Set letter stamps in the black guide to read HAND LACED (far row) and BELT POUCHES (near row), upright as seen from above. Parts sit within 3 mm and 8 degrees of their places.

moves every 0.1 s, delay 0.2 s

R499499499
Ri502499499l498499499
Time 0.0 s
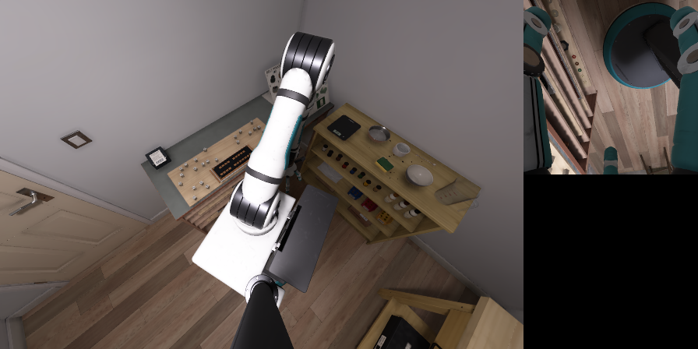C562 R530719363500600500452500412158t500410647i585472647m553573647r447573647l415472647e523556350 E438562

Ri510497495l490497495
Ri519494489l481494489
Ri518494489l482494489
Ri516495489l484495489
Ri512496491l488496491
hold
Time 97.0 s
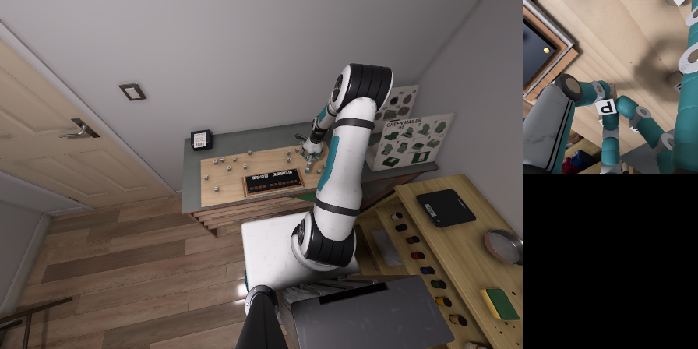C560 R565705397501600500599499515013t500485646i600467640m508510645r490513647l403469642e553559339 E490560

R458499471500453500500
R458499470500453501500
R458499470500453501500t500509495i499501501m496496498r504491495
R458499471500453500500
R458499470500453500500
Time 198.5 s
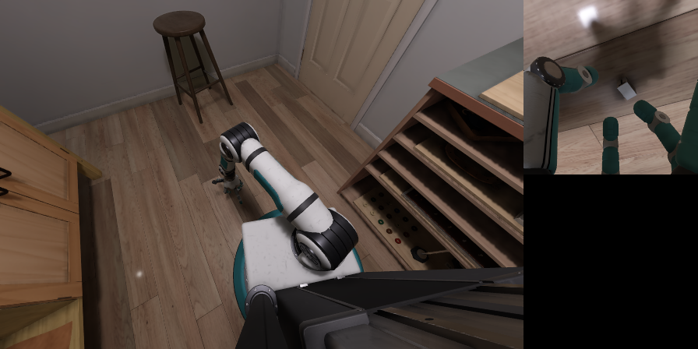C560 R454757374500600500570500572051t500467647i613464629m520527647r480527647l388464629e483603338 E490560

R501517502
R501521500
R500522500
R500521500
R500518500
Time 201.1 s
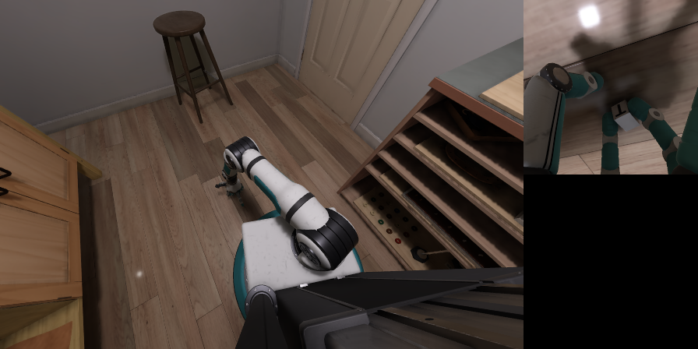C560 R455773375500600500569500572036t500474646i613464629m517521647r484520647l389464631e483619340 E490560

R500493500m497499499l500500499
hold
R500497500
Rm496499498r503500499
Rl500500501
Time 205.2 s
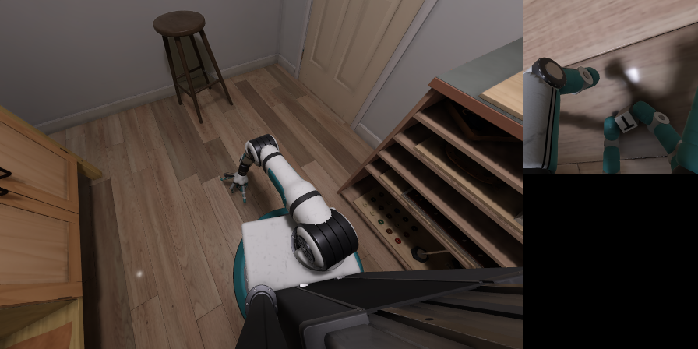C560 R456769377467588467562547563049t500468646i613464629m518527647r482526646l387463629e501627350 E490560

R499487500503500497500
R499483498508500492500
R498483497513500487500
R497486496517500484500
R497490496518499483500
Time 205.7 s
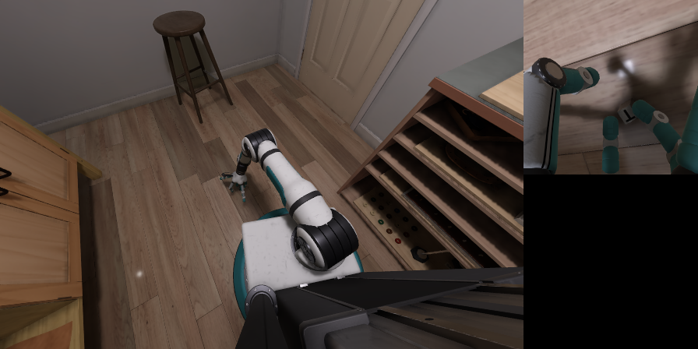C560 R456764377474593474565537566048t500468646i613464629m519526647r481526647l387463629e498619349 E490560

R497494497516499485500
R497497498512500488500
R498498499507500494500
hold
hold
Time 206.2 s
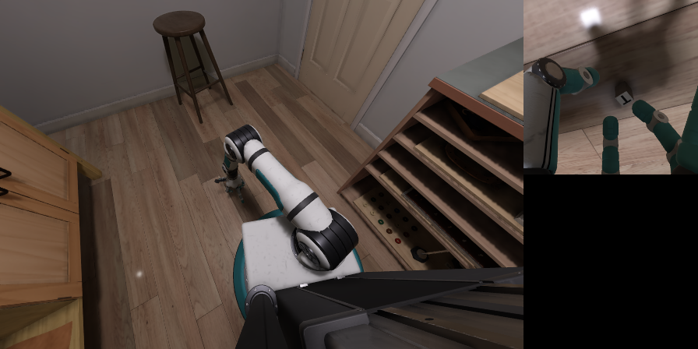C560 R456760376499600499569501572048t500468646i613464629m519526647r481526647l387463629e485607341 E490560

R502500501500505500500m500499500
R505502503500510500500t500504500m498496500r503497500
R510503507500518500500t500505500m497496500r503496500
R513504510500524500500t500505500m497496500r503496500
R511505508500522500500t500505500m497496500r503496500
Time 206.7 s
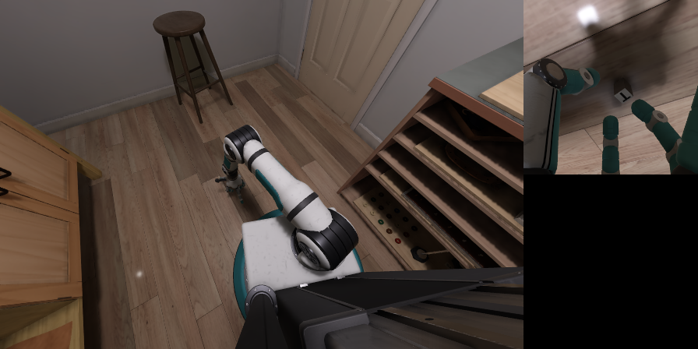C560 R457761377500600500576500565044t500470647i613464629m518524647r482525647l387463629e485607341 E490560

R507507505500514500500t500505500m497496500r503496500
R503508502500506500500t500502499i499500501m498498499r501498499l501500501
R501507501500502500500t500503499i496501504m498497499r502497499l503501503
R500504500t500501500i500499500m500499500r500499500l501500500
Rt500503499i498500502m499498499r502498499l501500501
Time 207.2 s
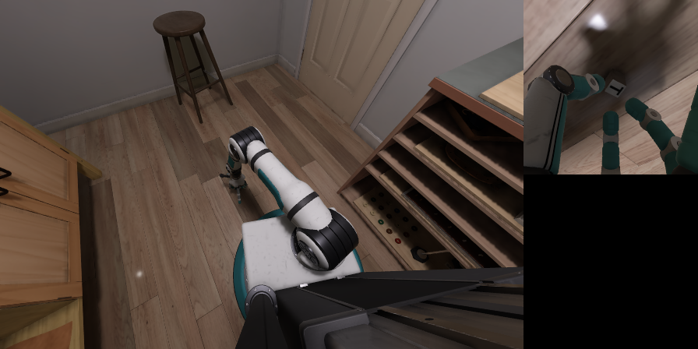C560 R461765380500600500591500541031t500477646i613464629m514519646r486519646l387463629e488611343 E490560

Ri497501503l502501502
Rt500499501i501500499m500500501r500500501l496499496
Rm500501501l497499497
R501502500
R501505501t500501500m499499500r501499500
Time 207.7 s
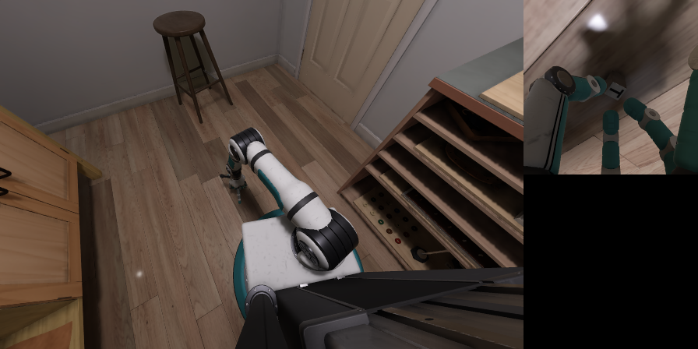C560 R461766380500600500591500541028t500478646i611464631m513518646r487518646l389464631e488612343 E490560

R501509501
R501511501t500505498i501500499m498497498r503496498l499500499
R501509500t500501500i502499498m499499500r501499500l498499498
R500504500t500504500m498497500r502496500
Rt500506501m496494501r502497501l497499497
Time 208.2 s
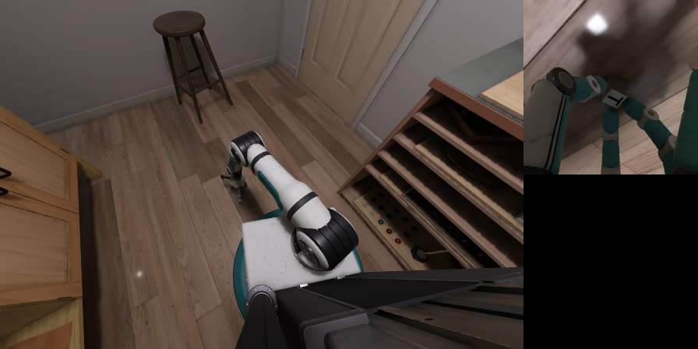C560 R461771381500600500591500541024t500480646i610464632m512517646r488516646l390464632e488616343 E490560

Rt500504500m498496500r503496500
Rt500505500m497496500r503496500
Rt500501499m499498499
R500498500t500505497m497495497r502498498l499500499
R500495500t500508495i497501502m495492495r503496496l502501501
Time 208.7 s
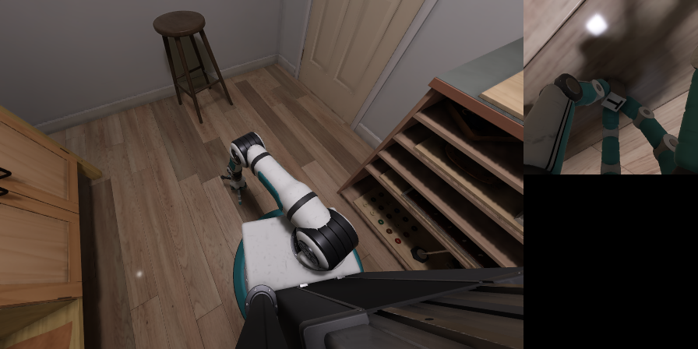C560 R461771381500600500591500541016t500484647i612463630m510514648r491512647l389464631e488618343 E490560

R500491500t500509495i494502506r503496496l505502504
R500488500t500507497i492503507m496494496r502497498l506502505
R500485500i494502505r502498499l505502504
R500481500i495502504m496493496
R502476499500499500500t500508496i496501503m496492496r503497498l501500501
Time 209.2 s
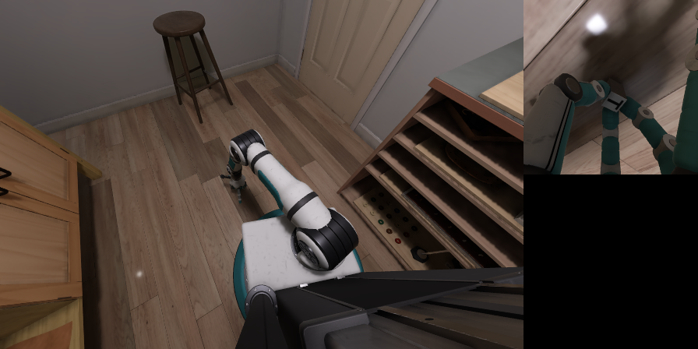C560 R461768381500600500591500541014t500485646i605466636m509514647r492511645l398467638e488615343 E490560

R505471498500497500500t500509495i497501502m495491495r504496497
R509467496500494500500r504495497
R513464494500492500500m495490495
R518463492500489500500i498501501
R522463490500486500500i497501502r503496497l501500500
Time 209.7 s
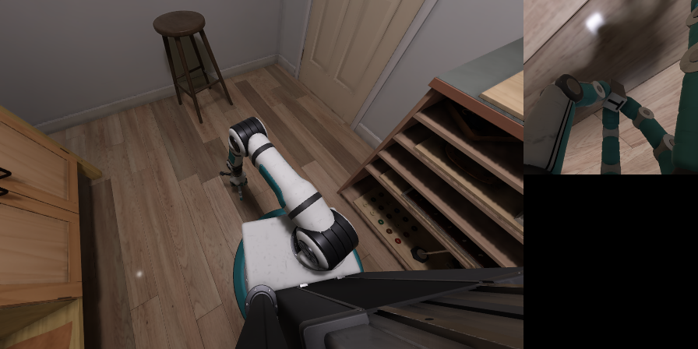C560 R464754379500600500588500547014t500486646i600467640m509514647r492511646l400467640e489601343 E490560

R525464488499484500500
R527463487499483499500i497501502m494490494l502501501
R528463487500483499500l505502503
R529463487500483500500
R528464487500483500500
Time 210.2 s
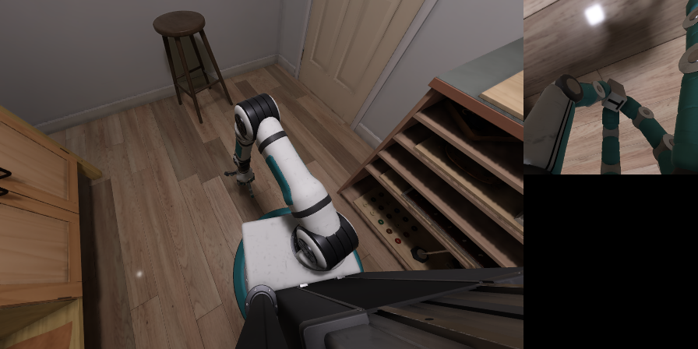C560 R477734373500600500572500569014t500485646i596469642m509514647r492511645l402468640e496580340 E490560

R528464487499482500500t500509495r503497498l503501502
R528463487499482499500
R528464488500483499500
R527467488500484500500
R524470489500485500500
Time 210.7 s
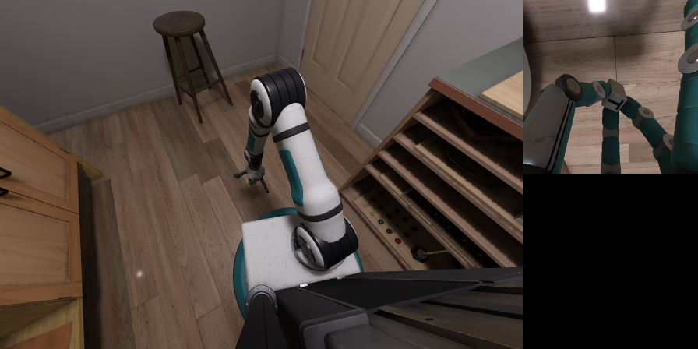C560 R492715366500600500546500589014t500485646i595469643m509514647r492511645l407470644e508560333 E490560

R520475491500488499500
R515480493500490499500
R511486495499494500500
R507490497499496500500
hold
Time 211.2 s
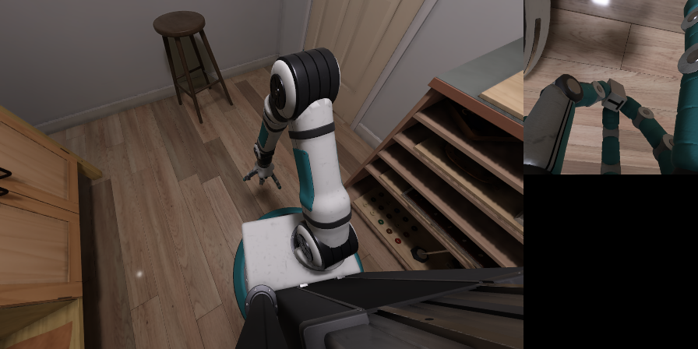C560 R502702362500600501524499597014t500486646i595469643m509514647r492511645l407470644e517547324 E490560

hold
R500499500
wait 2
R500497500e499497501
R500494500m495489493r503497498l499500499e499495501
R500491500e500492501
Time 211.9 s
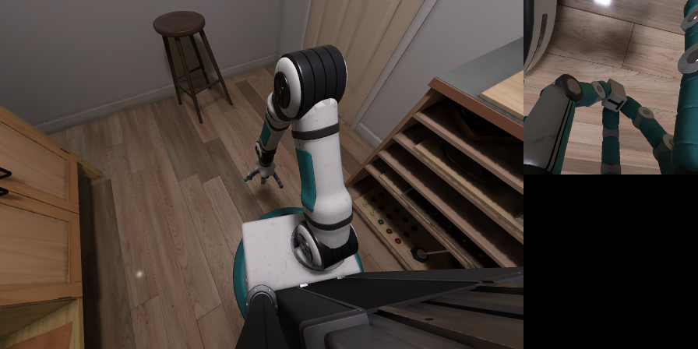C560 R503700361500600500522500598014t500486646i595469643m509514647r492511645l407470644e519545322 E490560

R501488499e500489500
R501485499l502501501e500485500
R500482500e500482501
R500479500e500480500
R500476500e501478498
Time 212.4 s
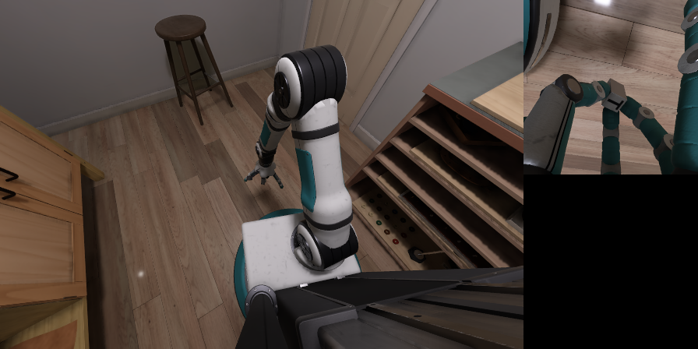C560 R503700361500600500522500598014t500485646i595469643m509513647r492511645l407470644e519546322 E490560

R501474500e501477496
R501475500e501477497
R501479499e500479500
R500479499e500479500
R500478500r502498499l501500500e500479500
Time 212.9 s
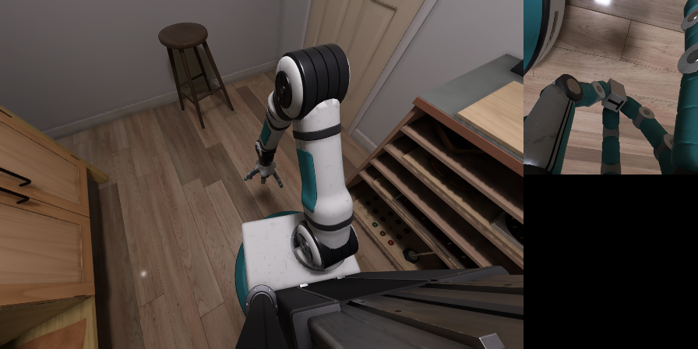C560 R503699361500600500522500598014t500485646i595469643m509513647r492511645l409471645e519545321 E490560

R500478500e500479500
R501480500e500480501
R501479499l501500500e500480500
R501479499e500480500
R500478500e500479499
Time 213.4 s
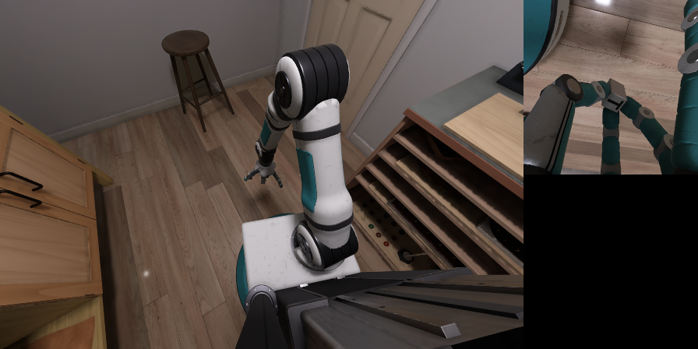C560 R503699361500600500522500598014t500486646i595469643m510513647r492511646l410471645e519545321 E490560

R500479500e500480500
R500479500e500480500
R501479499e500480500
R501479500e500480500
R501479500e500480500
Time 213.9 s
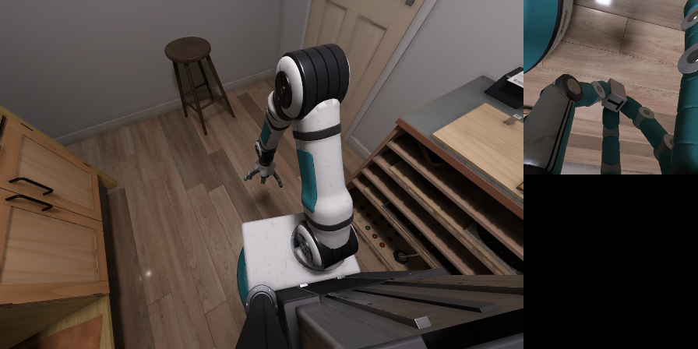C560 R503699361500600500522500598014t500486646i595469643m510513647r492511646l411471645e519545321 E490560

R500479500e500480500
R500479499e500480500
R501479499e500480500
R501479500e500480500
R501481500e499481502
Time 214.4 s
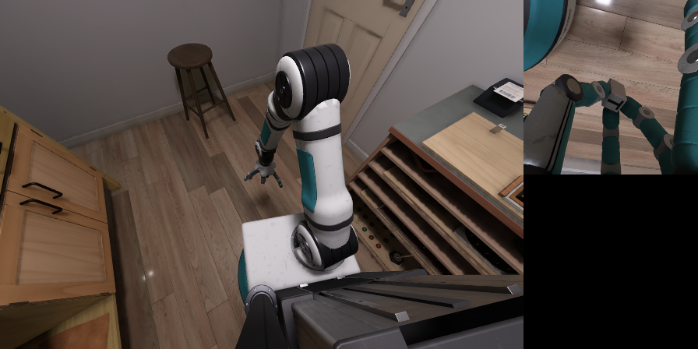C560 R503699361500600500522500598014t500486646i595469643m510513647r492511646l411471645e519545321 E490560

R500479499e499480501
R500478499e500479500
R501479500e500480500
R501480500e500481501
R501478500e500479500
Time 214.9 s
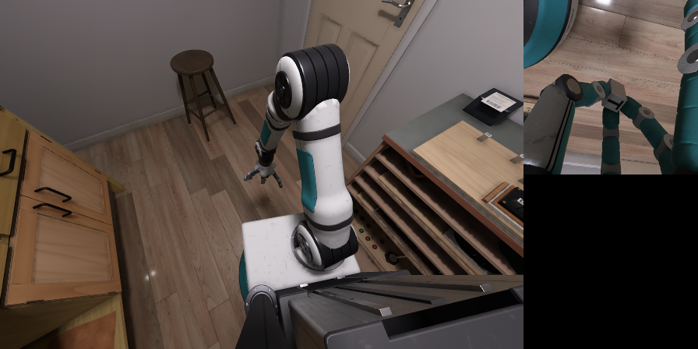C560 R503699361500600500522500598014t500486646i595469643m510513647r492511646l411471645e519545321 E490560

R501477499e500478499
R501479499e500479500
R500479499e500480500
R500478500e500480500
R501478500e500479500
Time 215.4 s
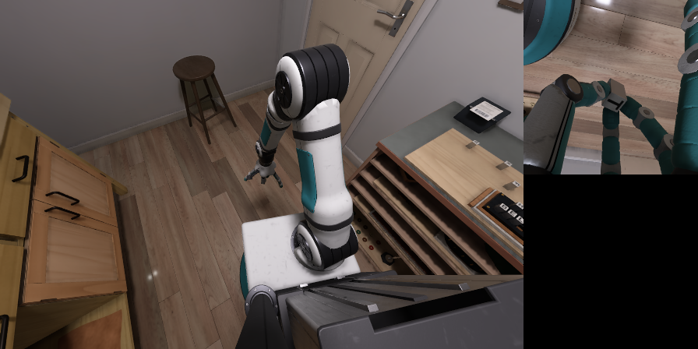C560 R503699361500600500522500598014t500486646i595469643m510513647r492511646l411471645e519545321 E490560

R501479500e500480501
R501479499e500480500
R501479499e500480500
R501479499e500480500
R501479500e500480500
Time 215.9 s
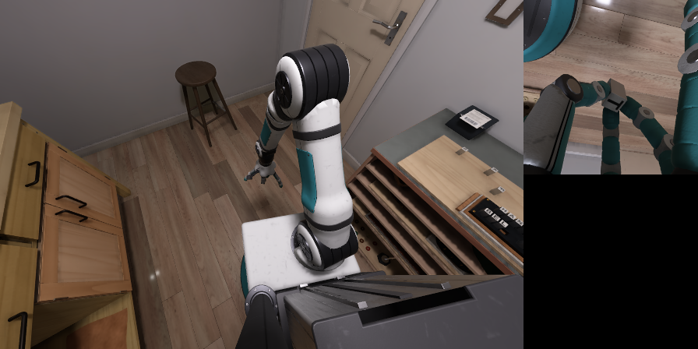C560 R503699361500600500522500598014t500486646i595469643m510513647r492511646l411471645e519545321 E490560

R500480500e499480500
R500479500e499480500
R501480499e499480501
R501482499t501510495m493489494r502499499e499481503
R501486499e498485505
